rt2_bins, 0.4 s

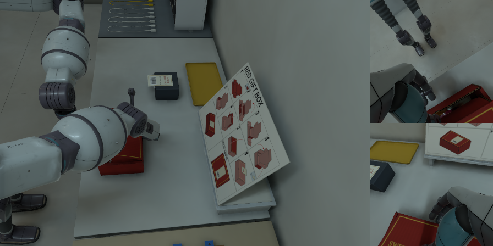R 733 -44 97, -43 47 -77, 88 0 -48, 58, tips 22 19 153, 29 97 154, 6 97 154. L 570 -50 90, 67 1 -75, 75 0 67, 32, tips 23 -32 153, 30 -85 154, 6 -84 154. Base. Camera 768 -699 953, 14 62 -77, 99 -13 8

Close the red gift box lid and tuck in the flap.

0 127 128 128 128 119 128 127 128 128 128 128 128 128 127 129 128 126 127 123 128 133 128 175 127 129 128 128 128 128 128 128 128 128 128 128
